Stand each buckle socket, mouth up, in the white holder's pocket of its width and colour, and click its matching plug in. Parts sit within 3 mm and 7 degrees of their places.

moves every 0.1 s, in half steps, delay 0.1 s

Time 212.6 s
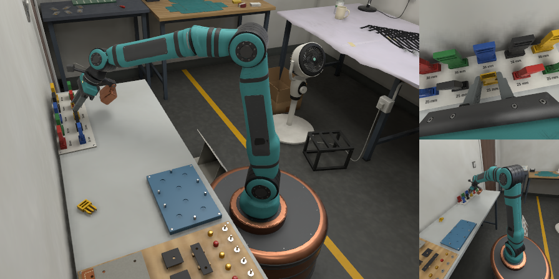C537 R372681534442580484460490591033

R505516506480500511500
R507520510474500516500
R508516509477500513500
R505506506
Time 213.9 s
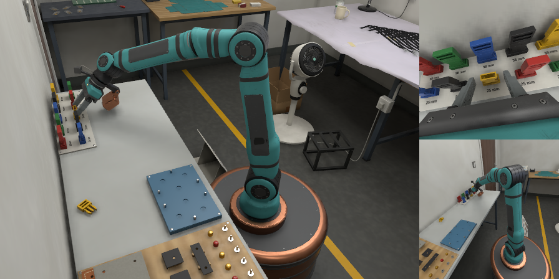C537 R372685536436572473461500592062

R507462502
R514434492500498500500
R526408470501494499500
R539406433503490494500
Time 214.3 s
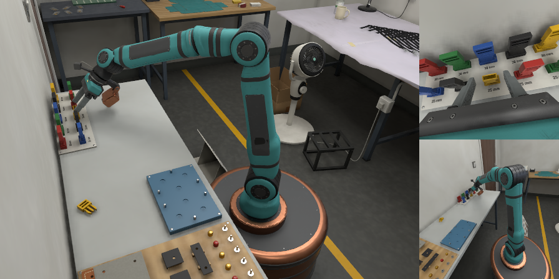C537 R373679535436572473460500592062

R550422393505486490500
R557448362506482489500
R559472340507478487500
R562486332507476487500
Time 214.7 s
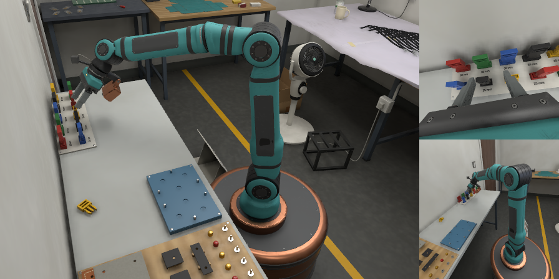C537 R379668522441575471455499589062

R560498331507476487500
R562504329507476487500
R559512329507476487500
R558516328509476486506
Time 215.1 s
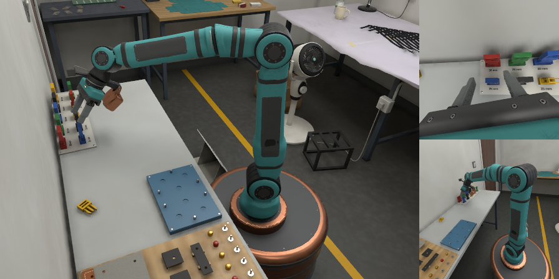C537 R390668492451581467443499582062

R558520328509476486500
R558524328509476486500
R558528328509476489500
R558532331509476489500
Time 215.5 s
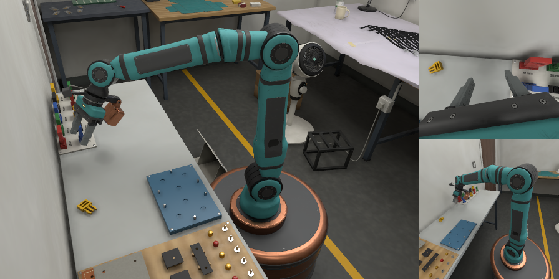C537 R399671466461586466433499574068

R558536331509476489500
R556540332509476489500
R553544335509476489500
R550548349510478490500
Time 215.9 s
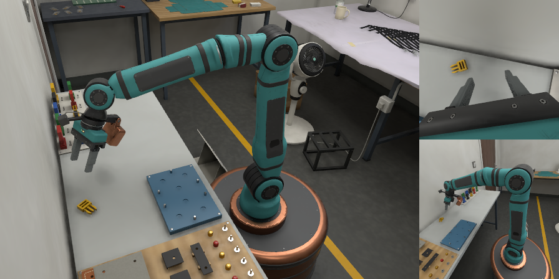C537 R407677440470590467424499565068

R544552368509482492500
R536550395506486495500
R525546427504490496500
R516536455
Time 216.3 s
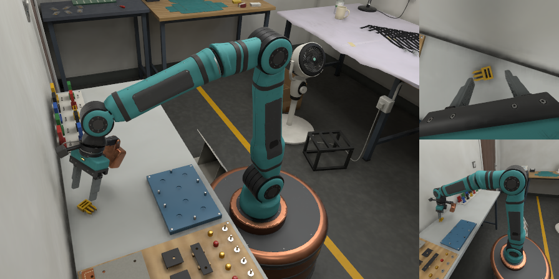C537 R413684421477592469419499559068

R509522478
hold
hold
hold
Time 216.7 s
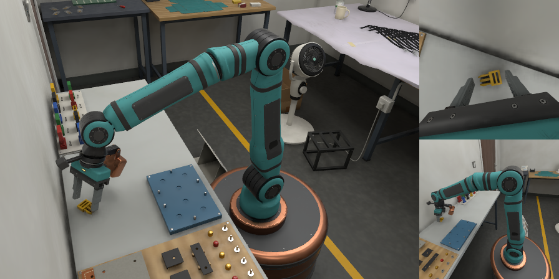C537 R415689415479593469418499557068

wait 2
R504516502
R504532502500498500500
R504534502
R503524500
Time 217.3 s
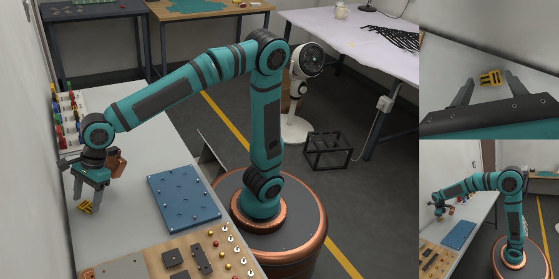C537 R416691415479593469417500556068

hold
R504504502500500500460
R503500500500500500460
R501498501500500500460
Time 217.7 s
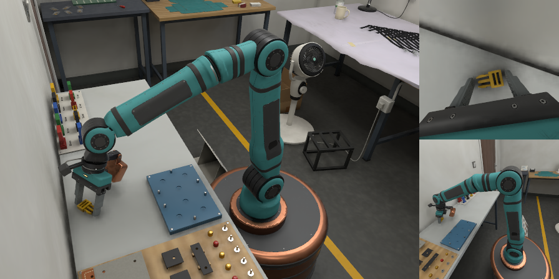C537 R416694415479593469417500556066

R501498501500500500490
R504496502500500500490
R515484508500494500490
R531472515500484500500
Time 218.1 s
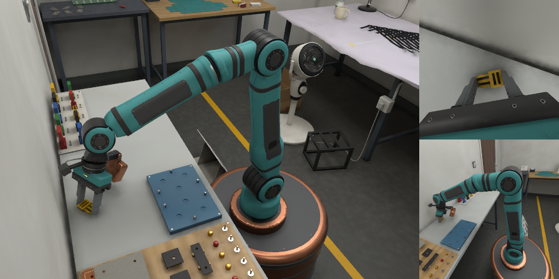C537 R416694416479593469417500556053

R563468532500464500500
R592474545500448500500
R607488553500440500500
R606502551500440500500
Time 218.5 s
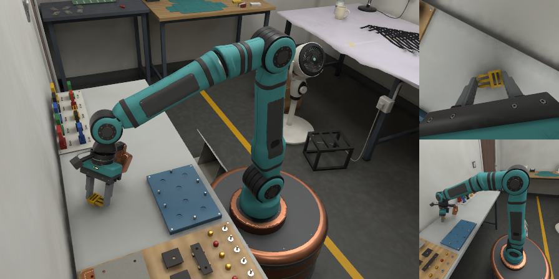C537 R425690421485593466408500539053

R585514541500452500500
R561520530500464500500
R538518517
R518514508
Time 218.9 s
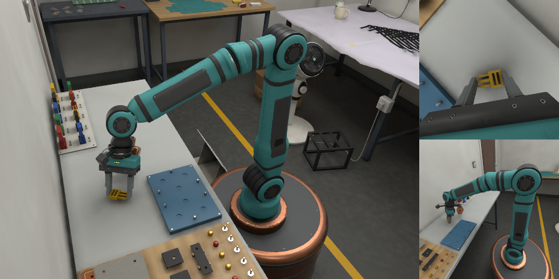C537 R438693427494593463401500514053

hold
hold
hold
hold
R503498500500500500515
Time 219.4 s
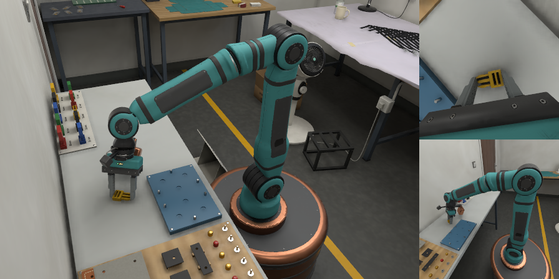C537 R439694428496593463401500512053

hold
hold
hold
R501486501500498500500
R503468506500494500500
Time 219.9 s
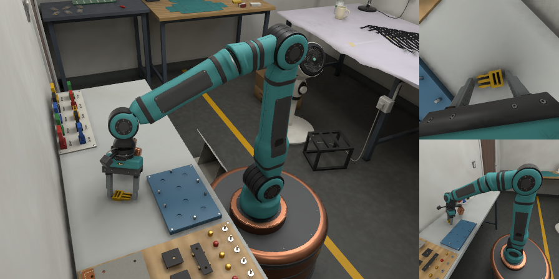C537 R439694428496593463401500512068

R501452507501478501500
R500450508503450500500
R496458507504420502500
R493472504506398500500
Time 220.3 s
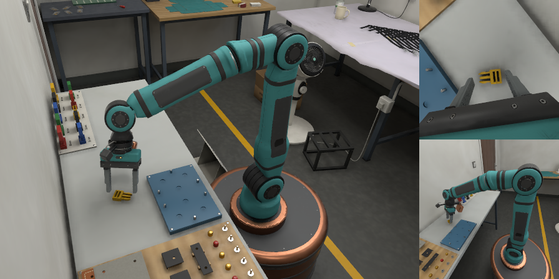C537 R439688428501593464400500497068

R491482503507386502480
R493490501506382503500
R493496501506380503500
R494502500504382504500
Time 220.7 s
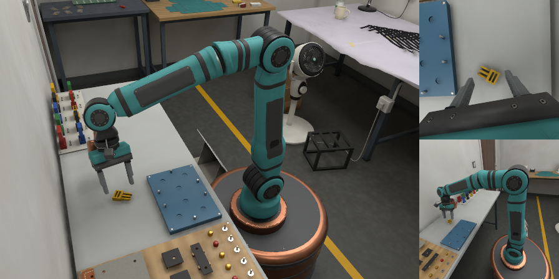C537 R438685429519594474420500440068

R494506500504390504500
R496510501503402503500
R497514500503422503500
R499516501501442501500
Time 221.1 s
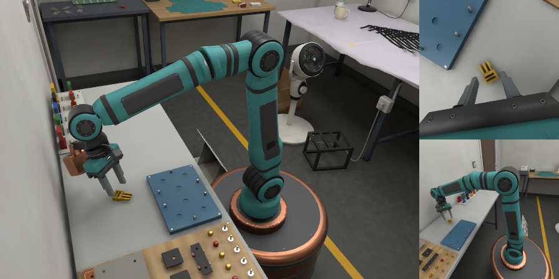C537 R436686429528595488461500408048

R500514500500462503500
R500508500
hold
hold
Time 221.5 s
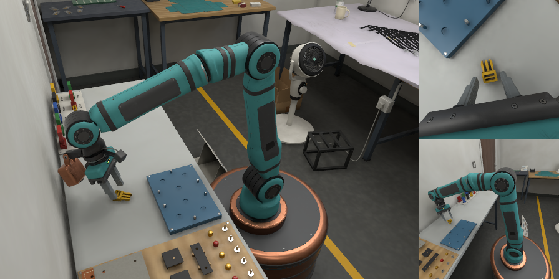C537 R436689429529596496488500401048

hold
R503498500500500500500
hold
R503506500
R501522499
R500532500
